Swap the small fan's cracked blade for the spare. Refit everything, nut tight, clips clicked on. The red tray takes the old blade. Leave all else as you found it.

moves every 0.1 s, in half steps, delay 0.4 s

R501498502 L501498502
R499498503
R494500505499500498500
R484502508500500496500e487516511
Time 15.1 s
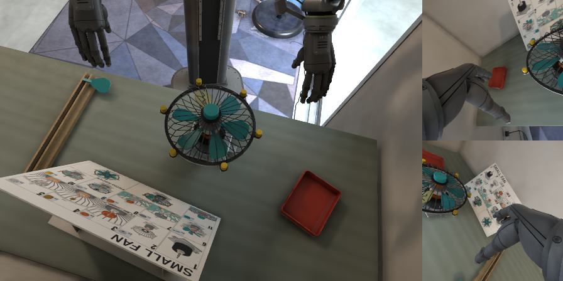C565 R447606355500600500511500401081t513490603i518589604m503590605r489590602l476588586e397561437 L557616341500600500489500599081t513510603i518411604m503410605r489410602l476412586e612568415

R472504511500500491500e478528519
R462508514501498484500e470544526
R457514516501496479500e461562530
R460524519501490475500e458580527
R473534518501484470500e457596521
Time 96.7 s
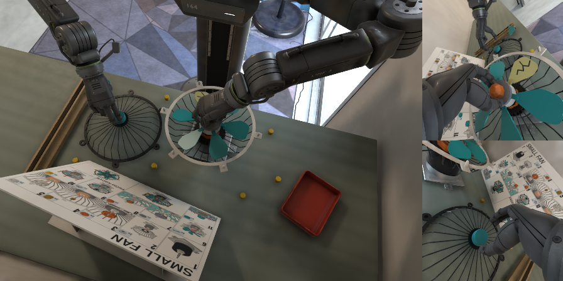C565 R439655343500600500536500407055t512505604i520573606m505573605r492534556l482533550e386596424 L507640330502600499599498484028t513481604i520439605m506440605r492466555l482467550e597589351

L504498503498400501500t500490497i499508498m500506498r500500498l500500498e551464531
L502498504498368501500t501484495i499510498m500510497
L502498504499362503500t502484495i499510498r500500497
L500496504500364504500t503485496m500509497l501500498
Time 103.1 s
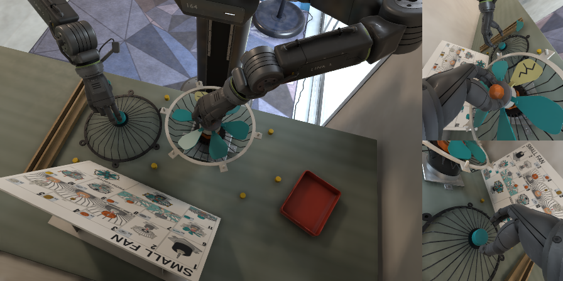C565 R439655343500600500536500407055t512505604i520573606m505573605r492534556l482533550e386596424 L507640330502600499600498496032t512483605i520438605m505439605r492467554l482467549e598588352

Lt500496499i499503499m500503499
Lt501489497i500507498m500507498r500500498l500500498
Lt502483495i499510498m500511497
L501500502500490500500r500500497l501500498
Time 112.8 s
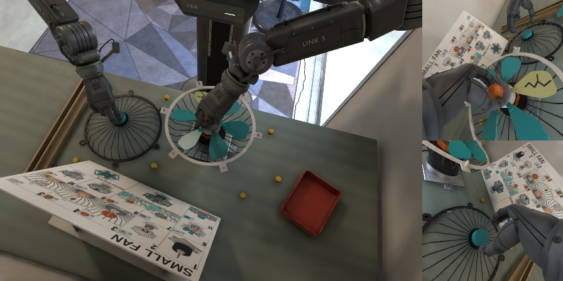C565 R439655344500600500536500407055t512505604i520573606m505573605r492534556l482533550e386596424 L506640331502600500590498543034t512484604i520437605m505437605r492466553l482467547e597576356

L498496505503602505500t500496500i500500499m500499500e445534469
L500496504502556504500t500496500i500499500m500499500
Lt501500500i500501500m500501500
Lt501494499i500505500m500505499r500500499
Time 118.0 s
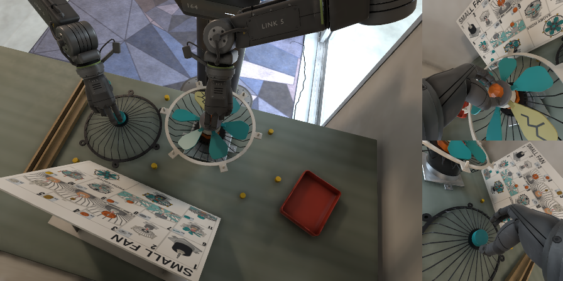C565 R439655343500600500536500407055t512505604i520573606m505573605r492534556l482533550e386596424 L506640331499600502494497600023t511478604i520442605m505443605r492466550l483467545e578566353

hold
hold
Lt502489497i500504499m500505498
L501498497498508501500t501497500i500501500m500502500
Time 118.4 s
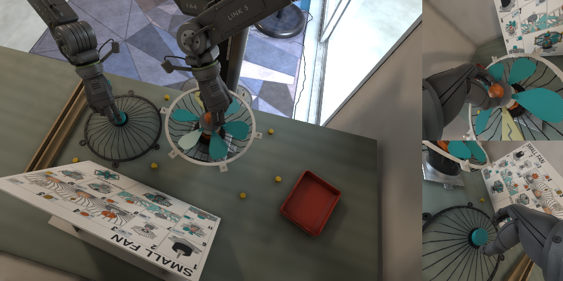C565 R439655343500600500536500407055t512505604i520573606m505573605r492534556l482533550e386596424 L506640331500600500450500587023t511478604i519442605m505443605r492466548l482467544e558554359

L501498497498550501500t500501500i500499500m500499500
L502498499500598500500t500501500i500498500m500499500
L503498501500636500500t500501500i500497500m500498500e638540482
L504498503500652500500t500501500i500497500m500498500e666574475
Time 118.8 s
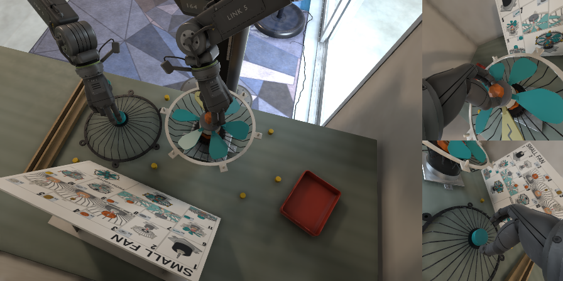C565 R439655344500600500536500407055t512505604i520573606m505573605r492534556l482533550e386596424 L506640331500600500451500587024t512479604i520442605m505443605r491465548l482466544e557554359

L504498503498656501500t500502500m500497500e668596481
L505498502498654501500
L504498500496646502500t500502500m500498500r500501501l500501501
L502496499497634504500m500498500l500500502e572568498
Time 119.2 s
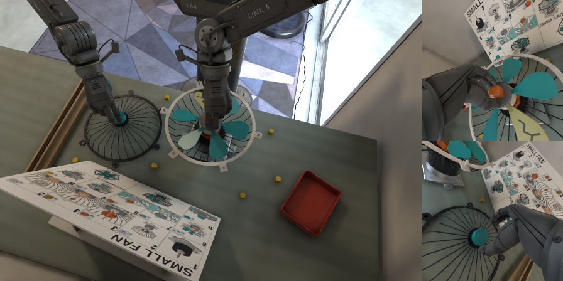C565 R439655344500600500536500407055t512505604i520573606m505573605r492534556l482533550e386596424 L506640330500600501501499600028t512481604i520440605m505441605r491465548l482466544e568555358

L499496498498628505500r500500502l500500503e553602481
L499498498500628504500t501501500r500499504l500500503e534624468
L501500497502634504500t501496500i500502500m500504500r500500506l501501505
L502498499502642504500t501495500i500504500m500505500
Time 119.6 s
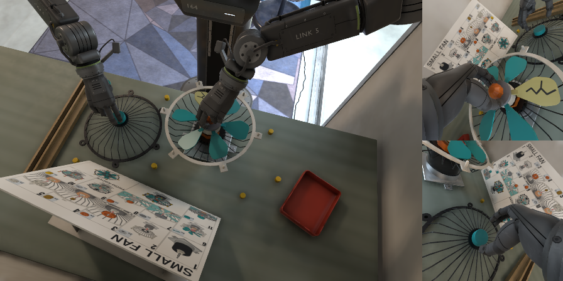C565 R439655343500600500536500407055t512505604i520573606m505573605r492534556l482533550e386596424 L507640331502600500582498557033t512483604i520438605m505438605r491466549l482467544e595571357

L501496502502640504500m500505500
L498496505502602504500t500496500i500499500m500506500
L500498504502544504500t500496500m500500499r500500501
L502500504498466501500t499500500i500501500m500501499e521486512
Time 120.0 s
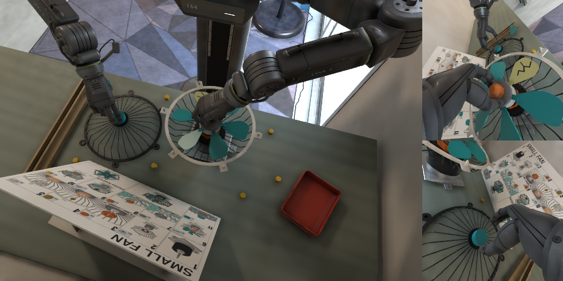C565 R439655343500600500536500407055t512505604i520573606m505573605r492534556l482533550e386596424 L507640330502600500600498496031t512482604i520439605m505439605r491466553l482467549e599585353

L504500503498404501500t500492498i500505499m500503498r500500499l500500499
L504498503498370501500t501487496i499508499m500507498r500500497l500500498
L502496504499362503500t503483495i499509498m500510497l501500498e539428539
L500496504500364504500r500500498l501500498
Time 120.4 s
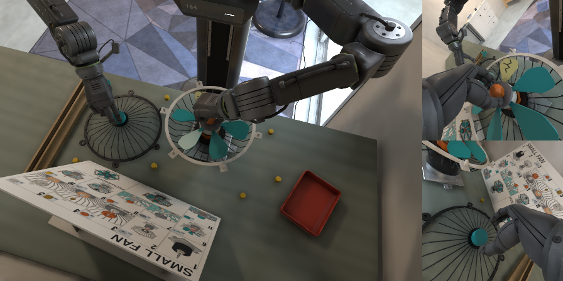C565 R439655343500600500536500407055t512505604i520573606m505573605r492534556l482533550e386596424 L506640330500600500588500452026t512479605i520439605m505442605r491466555l482468550e592594348

L500496504500368504500r500500498l501500498e495448513
L500496504500364504500r500500498
L499496503497356504500t504484495r500500498l500500498
L497496504496348502500e401442479
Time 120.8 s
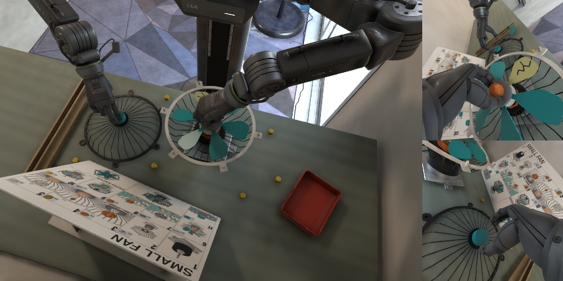C565 R439655344500600500536500407055t512505604i520573606m505573605r492534556l482533550e386596424 L507640330502600500597498524022t512477604i520441605m505443605r492466553l483468548e599583354

L495496503496344502500r500500498l500500498e357400494
L496496502496344500500e320364523
L498496501495342498500e299362548
L500496500495364498500r500499498l500499499e330402549
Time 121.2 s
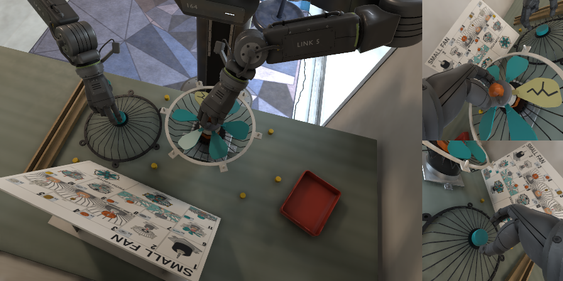C565 R439655343500600500536500407055t512505604i520573606m505573605r492534556l482533550e386596424 L507640330501600502551498586022t512477604i520441605m505443605r492466551l482467546e592577352

L499494498493410499500
L501496497496456500500
hold
Lt504483495r500499499l500499499
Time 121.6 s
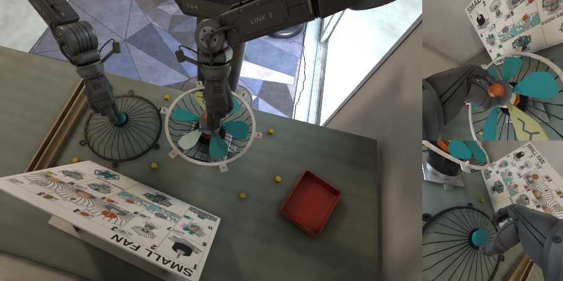C565 R439655344500600500536500407055t512505604i520573606m505573605r492534556l482533550e386596424 L506640331500600502467498595022t512477604i520441605m505443605r492466549l482467545e564557357

hold
hold
L499496498
L499492498
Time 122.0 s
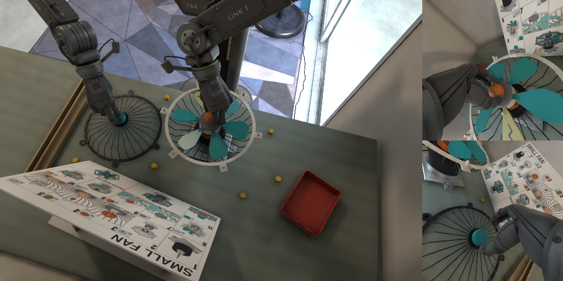C565 R439655344500600500536500407055t512505604i520573606m505573605r492534556l482533550e386596424 L506640331500600500450500587022t512478604i520442605m505444605r492465548l482466544e558555359

L501490497
L502488499
L502486499
L500486500
Lt502486496i499506499m500505499r499499500l500499500
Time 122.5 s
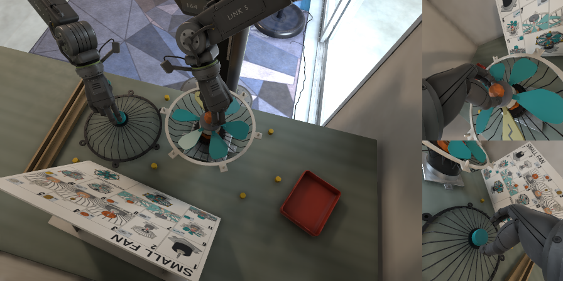C565 R439655344500600500536500407055t512505604i520573606m505573605r492534556l482533550e386596424 L506639331500600500450500587022t513478604i520442605m505444605r492465547l482466543e558554359

Lt501489497i499505499m500504499
Li499506499
hold
Lt500489497
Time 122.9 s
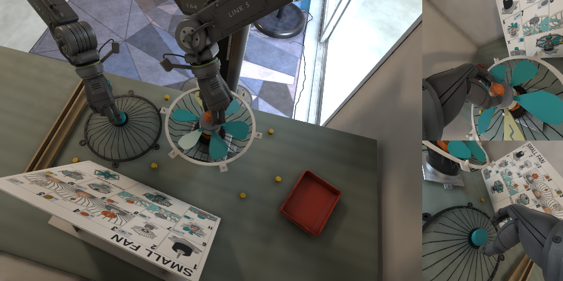C565 R439655343500600500536500407055t512505604i520573606m505573605r492534556l482533550e386596424 L506637330500600500450500587022t514477604i520441605m505444605r492464547l482465543e558554360

hold
L504492500e496494506
L504476500e496478520
L512462492500508500500e513470527
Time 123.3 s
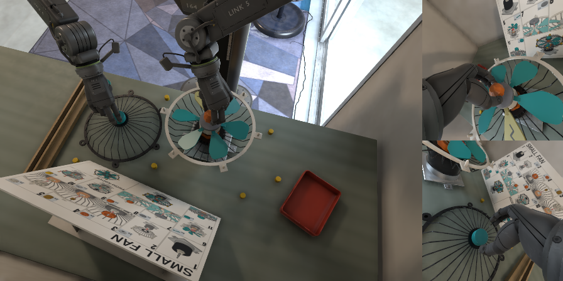C565 R439655343500600500536500407055t512505604i520573606m505573605r492534556l482533550e386596424 L506637330500600500450500587022t514477604i520441605m505443605r491464547l481465543e558553360

L524456482500530500500e547474524
L540462467500554500500e590494512
L553476454500574500500m500505498e629524496
L564492445500586500500t500486496i499508498m499506498e659562481
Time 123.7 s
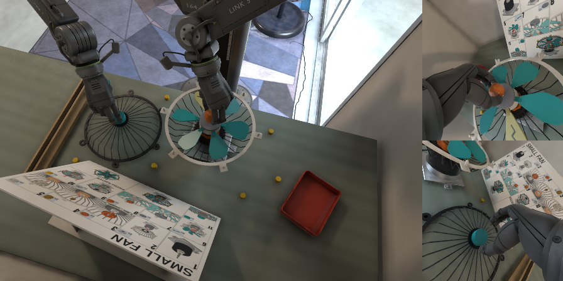C565 R439655343500600500536500407055t512505604i520573606m505573605r492534556l482533550e386596424 L506634330500600500451500587022t514477604i520441605m505443605r491464547l481465543e559551362

L568506438498592501500t500485496i499509498m499507498e672600475
L568512438498594501500t500484495e670626480
L570516437498594501500e651628496
L571516439497594499500
